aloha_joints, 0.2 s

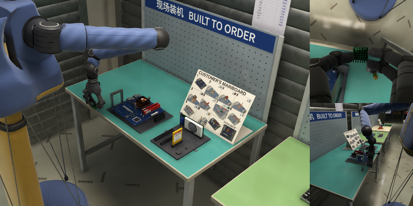R joints 82 27 -122 134 -67 -30 100, 404 -95 36, 0 2 -100, -4 100 2, 28, tips 0 -28 159, 15 23 160, -15 23 160. Torso joints 841. Base. Camera -777 -1670 1309, 62 56 -54, 67 -74 1
[1.426, 0.470, -2.128, 2.332, -1.169, -0.526, 1.745, 0.19, 0.000, -0.028, 0.159, 0.015, 0.023, 0.160, -0.015, 0.023, 0.160, 0.841, 0.000, 0.000, 0.000]

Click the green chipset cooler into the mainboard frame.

[1.440, 0.608, -2.150, 2.353, -1.148, -0.533, 1.655, 0.09, 0.000, -0.019, 0.156, 0.015, 0.016, 0.157, -0.015, 0.016, 0.157, 0.842, 0.000, 0.000, 0.000]
